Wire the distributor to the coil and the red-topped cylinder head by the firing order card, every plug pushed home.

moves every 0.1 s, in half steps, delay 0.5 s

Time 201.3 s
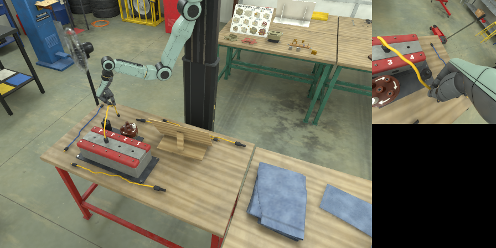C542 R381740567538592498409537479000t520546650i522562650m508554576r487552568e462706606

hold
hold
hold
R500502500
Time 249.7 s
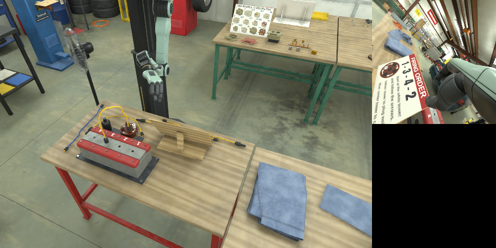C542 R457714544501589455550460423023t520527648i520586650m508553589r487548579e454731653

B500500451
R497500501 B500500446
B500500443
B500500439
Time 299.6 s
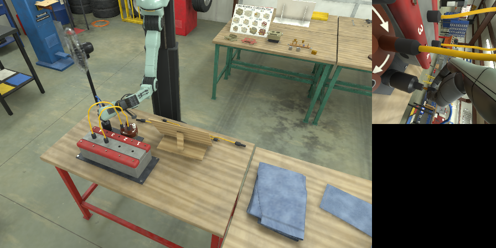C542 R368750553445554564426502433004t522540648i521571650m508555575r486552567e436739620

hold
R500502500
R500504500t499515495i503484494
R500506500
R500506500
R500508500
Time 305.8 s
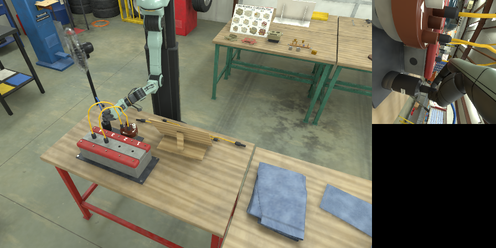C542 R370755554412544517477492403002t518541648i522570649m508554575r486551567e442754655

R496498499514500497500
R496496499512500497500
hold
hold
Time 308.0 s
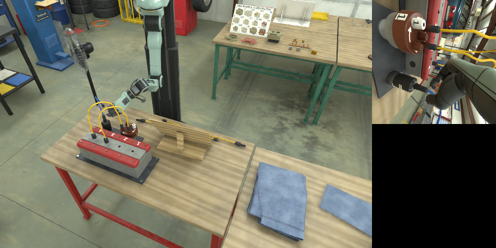C542 R380745558415550515485505401017t520531649i521581650m508553582r486549575e442753652

R451540598529488491500
R448546594527488492500
R448552591525488492500
R446558585525488492500
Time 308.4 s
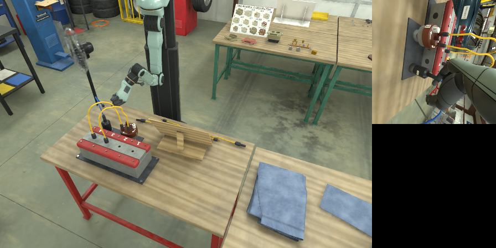C542 R380744580419558511505525403018t520530648i520583650m508552588r486548579e442755662

R447564578526486490500
R447568572524484488500
R453566554520484489500
R462560538519486491500
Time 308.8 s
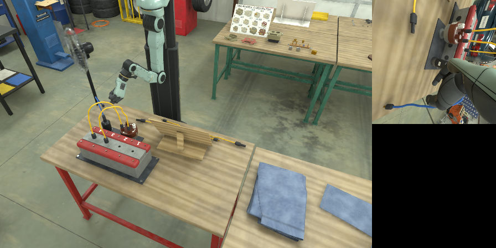C542 R369754602422561514518543412018t520530648i520583650m508552589r486548580e444756672

R472548521515488492500
R481534509509490494500
R492518502
hold
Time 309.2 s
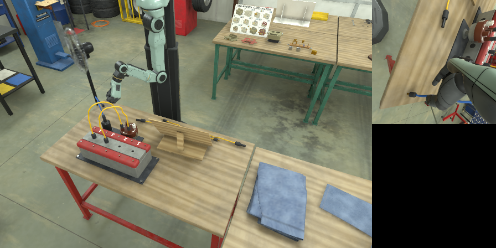C542 R357768619425565516532556424018t520530648i520583650m508552589r486548580e446756675

hold
hold
hold
R487514505
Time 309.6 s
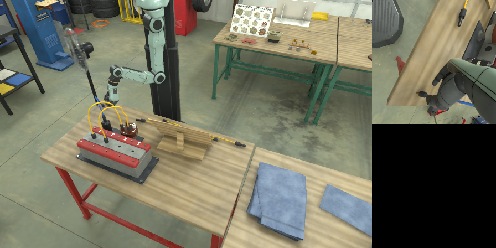C542 R352778623427567515542560432018t520530648i520583650m508552589r486548580e443756673

R473526508
R469528507499500502500
R473526506497500503500
R479522507
R484516504498498500500
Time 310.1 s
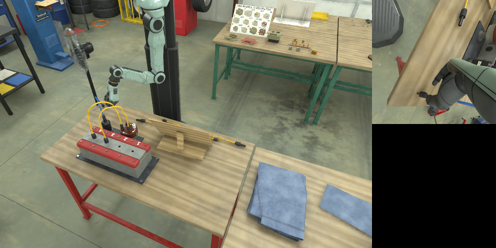C542 R352778623427567515542561432018t520530648i520583650m508552589r486548580e443756673

R488512503
R490508502
hold
R498502500
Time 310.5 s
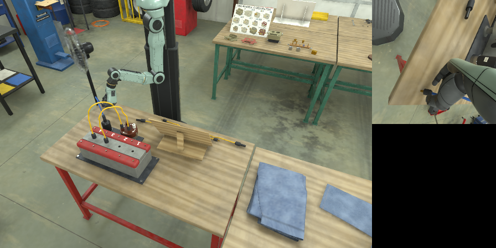C542 R346784624427567515541560431018t520530648i520583650m508552589r486548580e442756673

hold
R498502500
hold
hold
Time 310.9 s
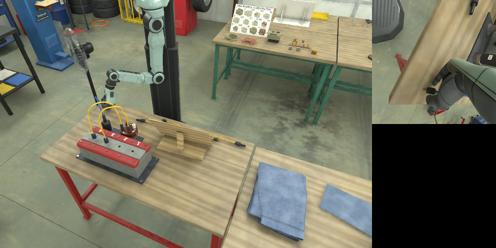C542 R343787625427567513541560431018t520530648i520582650m508552589r486548580e441756673

Rt500501500
Rt499504500i500497500
hold
Rt500504500
Rt500504500i500497500
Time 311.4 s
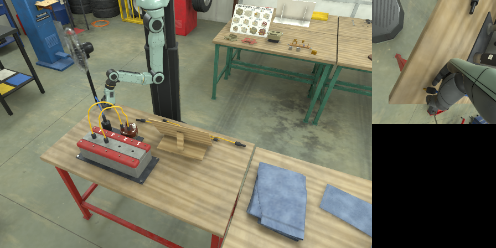C542 R343787625427567513541559431018t520530648i520581650m508552589r486548580e441756673

Ri500497500
Rt500503500i500497500
Rt500503500i500497500
Rt500504500i500497500
Rt500504500i500496500
Rt500499500i500499500
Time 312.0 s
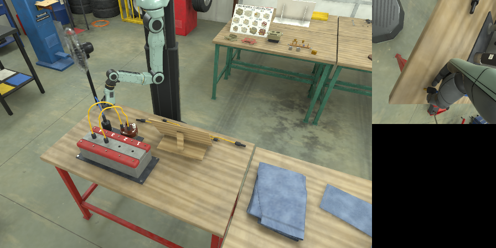C542 R342787625427567513541560431011t519535648i520578650m508552589r486548580e441756673

Rt502511496i502489496m500500499r500500499
Rt503525491i504476491m500500496r500500496
Rt504536485i506467485
Rm500500496r500500496
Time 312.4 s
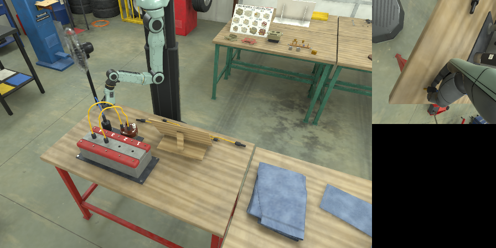C542 R342787625427567514541560431006t519538649i521575650m508552589r486548580e441756673

Rm500500496r500500497
Rm500500496r500500497
Ri505467485m500500496r500501497
hold
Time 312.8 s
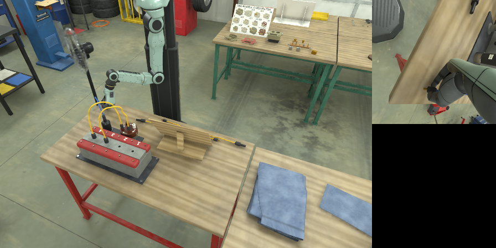C542 R342787625427567513541560431003t520540648i521572649m508552588r486548578e441756673

Rt506534485m500500496r500501497
hold
Rt506535485i506466484m500501497r500501497
hold
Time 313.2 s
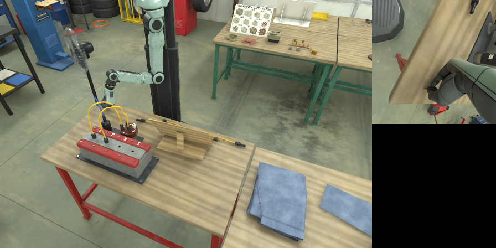C542 R342787625427567513541560431002t518541648i523572649m508552582r486548574e441756673

hold
Rm500501499r500502499
hold
hold
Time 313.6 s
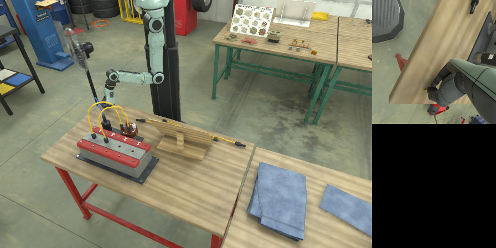C542 R342787625427567513541560431002t518541648i522572650m508553578r486549570e441756673

hold
hold
hold
R500488500
R500472500498498500500
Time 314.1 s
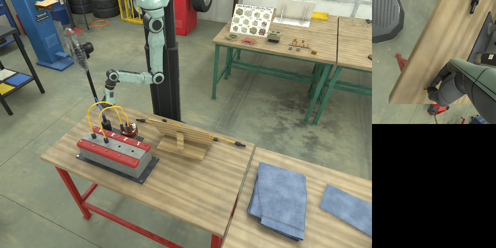C542 R342787625427567513541560431003t517541648i522572650m508554576r486552568e441756673

R503454497494496501500
R506438492492496500500
R514420482488494501500
R522408470486492501500
R531408458484490500500
R539412448483488498500
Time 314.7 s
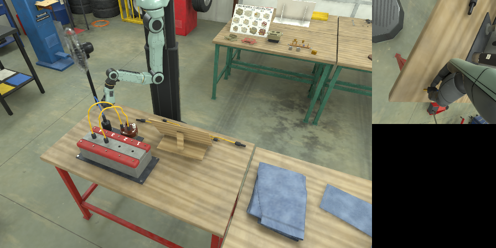C542 R342784625426566513542559431003t517541648i522572650m508554576r486552568e441756672

R545420440483486498500
R550428433483486498500
R552438426483486498500
R558444423485484495500
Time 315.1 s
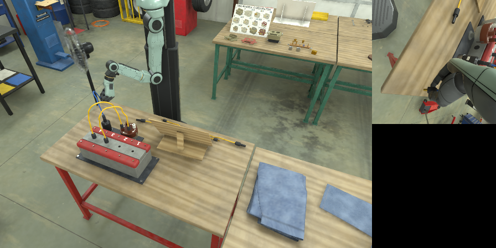C542 R345767621425566503544553428003t517541648i522572650m508554576r486552568e437755671

R561450420484484494500
R563458419484484494500
R563464417486482493500
R566468416487482491500
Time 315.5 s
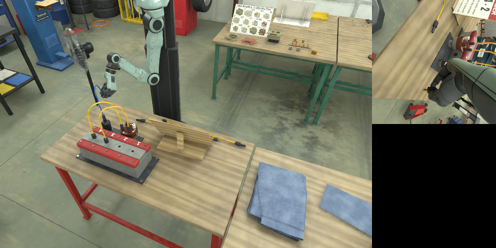C542 R355749607426566487552544426003t517541648i522572650m508554576r486552568e432754666

R568474416487482491500
R568482414487480491500
R570488413489480488500
R570494415489482486500
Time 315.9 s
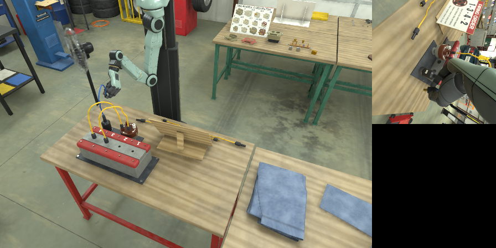C542 R369738589431566472561533428003t517541648i522572650m508554576r486552568e428753660

R570504415490480486500
R570516415490480486500
R565532421490480486500
R555546429492482485500
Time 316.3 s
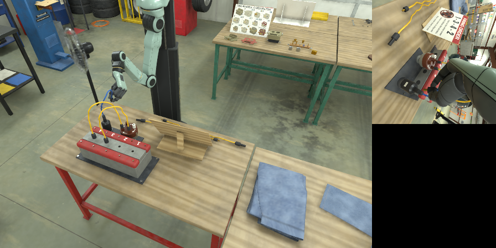C542 R384732570439567457572524435003t517541648i522572650m508554576r486552568e427751652

R538554446495486487500
R520556462495490489500
R507546478
R499532488497498497500
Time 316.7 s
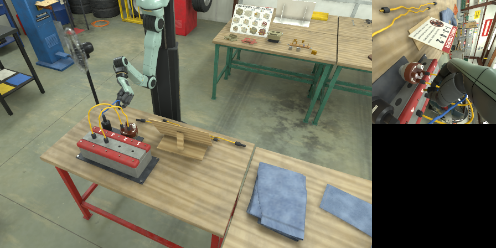C542 R399733551453569445582512444002t517541648i522572650m508554576r486552568e429750646

R499518494
R500508498500500498500
hold
hold
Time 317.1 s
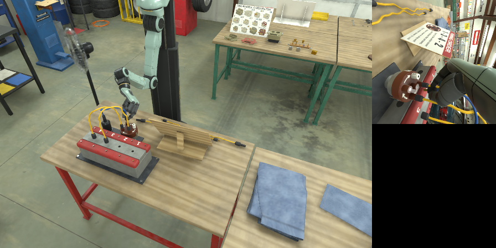C542 R408744538465571439588503453002t517541648i522572650m508554576r486552568e431750646

hold
hold
hold
R499502502496500493500
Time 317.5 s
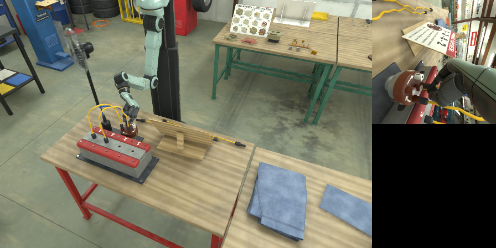C542 R408748536467571438588500453002t517541648i522572650m508554576r486552568e432751647

R497506505492500485500
R497506505490500484500
R497506503490500486500
R498506500494500491500
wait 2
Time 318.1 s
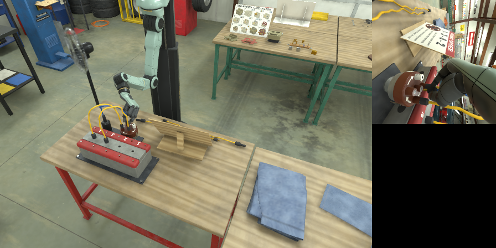C542 R408749537469571436588496453002t517541648i522572650m508554576r486552568e432751648

hold
hold
hold
hold
